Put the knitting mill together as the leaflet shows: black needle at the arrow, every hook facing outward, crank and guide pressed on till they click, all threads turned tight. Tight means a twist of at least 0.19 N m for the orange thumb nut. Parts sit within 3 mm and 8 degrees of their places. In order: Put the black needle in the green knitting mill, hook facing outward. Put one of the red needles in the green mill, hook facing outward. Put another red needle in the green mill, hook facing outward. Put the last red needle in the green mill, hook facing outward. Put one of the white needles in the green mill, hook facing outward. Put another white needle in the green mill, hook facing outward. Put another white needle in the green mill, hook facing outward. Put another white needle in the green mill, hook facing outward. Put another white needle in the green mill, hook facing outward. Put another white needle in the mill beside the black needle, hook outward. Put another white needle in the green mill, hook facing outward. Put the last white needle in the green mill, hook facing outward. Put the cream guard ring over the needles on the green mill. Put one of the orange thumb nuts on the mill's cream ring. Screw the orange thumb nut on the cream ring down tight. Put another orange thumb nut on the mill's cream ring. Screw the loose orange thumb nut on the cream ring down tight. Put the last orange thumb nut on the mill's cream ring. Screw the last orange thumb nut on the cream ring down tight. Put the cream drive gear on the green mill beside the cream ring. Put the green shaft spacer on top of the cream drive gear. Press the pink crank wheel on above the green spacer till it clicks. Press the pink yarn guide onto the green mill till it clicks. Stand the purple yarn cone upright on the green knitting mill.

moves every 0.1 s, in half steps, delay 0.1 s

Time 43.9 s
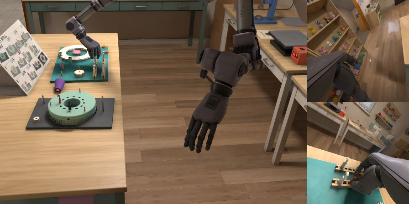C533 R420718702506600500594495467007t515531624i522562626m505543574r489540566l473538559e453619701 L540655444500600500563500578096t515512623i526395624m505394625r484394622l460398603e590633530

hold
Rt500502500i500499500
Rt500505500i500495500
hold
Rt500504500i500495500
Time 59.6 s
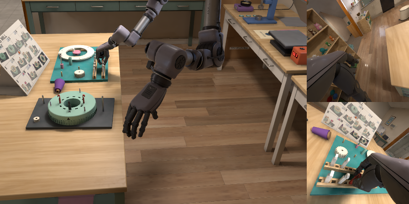C533 R434719687495600500406496533000t515537625i521558625m505544574r489540566l473538559e514628720 L496656457500600500572500569096t515512623i526395624m505394625r484394622l460398603e557633536

Rt501500500i499495500
Rt501502499i500498499
Rt501507497i500494497m500500499r500500499l500500499
Rt501513496i499492496m500500497r500500497l500500497
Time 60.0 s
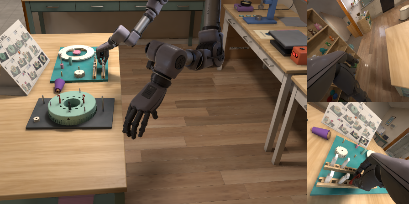C533 R434719687495600500406496533000t515538625i521555626m505544574r489540566l473538559e514628720 L496656457500600500572500569096t515512623i526395624m505394625r484394622l460398603e557633536

Rt501510497
Rt501505498i499495498m500500497r500500497l500500498
Rt502504499i500496499m500500497r500500497l500500498
Rm500500497
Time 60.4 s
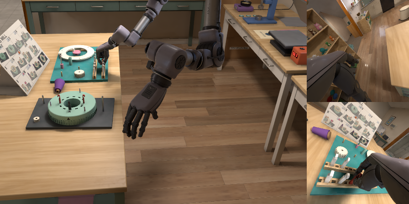C533 R434719687495600500406496533000t514539624i521555625m505544570r489540562l473538556e514628720 L496655457500600500572500569096t515512623i526395624m505394625r484394622l460398603e557633536

Rm500500497r500501498l500501498
R500490500t501505499
R500474500
R500452500
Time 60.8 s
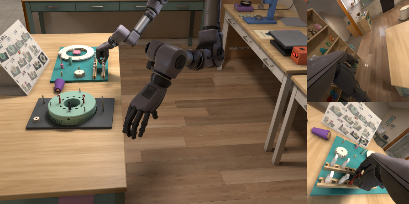C533 R434718687495600500406495533000t515539624i521556625m505544567r488541560l473539554e514628721 L496655457500600500572500569096t515512623i526395624m505394625r484394622l460398603e557633536

R500430500
R496414491500494500500
R491402472500486500500t501506498i499494498r500500499
R483420440500472500500t501507497i499493497m500501499l500501499
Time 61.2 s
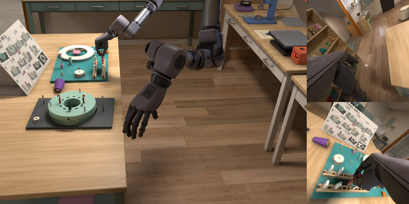C533 R433702686495600500405496530000t515539624i521556625m505544567r488541560l473539554e516622726 L496656457500600500572500569096t515512623i526395624m505394625r484394622l460398603e557633536

R473456403500456500500t501508497i499492497m500501498r500501498l500501498
R467492385501446502500t502509497i499491496m500501497r500501498
R466502379500442503500t502505498i500495498r500501498
R465504382498442501500t502506498i499494498m500500499
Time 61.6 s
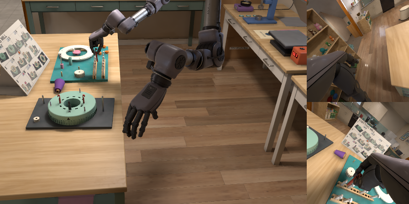C533 R428694665495600499400495498000t514540624i521555625m505545564r488542558l472540552e516628720 L496655457500600500572500569096t515512623i526395624m505394625r484394622l460398603e557633536

R464504380498442501500t502508498i499493498
R466504379498442501500t502509497i499492497l500501499
R466504376497440500500t502510497i499490496m500500499r500500499
R464504373499440498500
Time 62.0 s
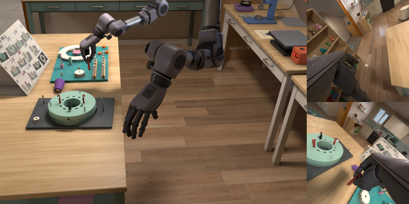C533 R421695641495600496409494458000t514540624i521555625m505545564r488543557l472540551e512640703 L496656457500600500572500569096t515512623i526395624m505394625r484394622l460398603e557633536

R462504371500438500500
R464504370498438501500
R463504368497438500500
R465514382499444498500
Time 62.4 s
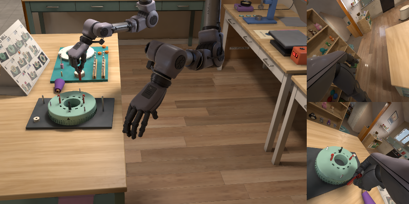C533 R413696614497600494436494423000t514540624i521555625m505545563r488543556l472540551e498649684 L496656457500600500572500569096t515512623i526395624m505394625r484394622l460398603e557633536

R472530409499456498500
R483542440499470498500
R493542473t503510497
R499534496
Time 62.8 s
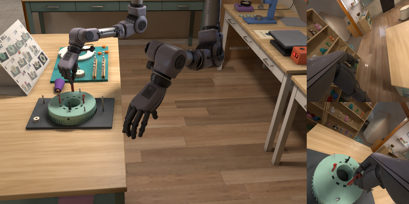C533 R408702597499600494460494408000t514540624i521555625m505545563r488543556l472540551e483651669 L496655457500600500572500569096t515512623i526395624m505394625r484394622l460398603e557633536

hold
R501506502t503507498i499493498
Rt503504499i500496499m500500501r500500501
Rm500500502r500500502l500499501
